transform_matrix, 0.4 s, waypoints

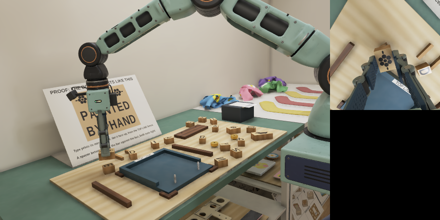R 576 310 95, 1 1 -100, 82 -58 1, 33. Base. Camera -134 728 379, 70 -68 -22, -71 -70 -8
matrix: 0.578 0.816 0.011 0.576 0.816 -0.578 0.005 0.310 0.011 0.006 -1.000 0.095; gripper: 0.033
base: 0.000 0.000 0.000

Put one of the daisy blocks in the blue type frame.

matrix: 0.150 0.989 0.006 0.518 0.989 -0.150 -0.001 0.187 0.000 0.006 -1.000 0.093; gripper: 0.027
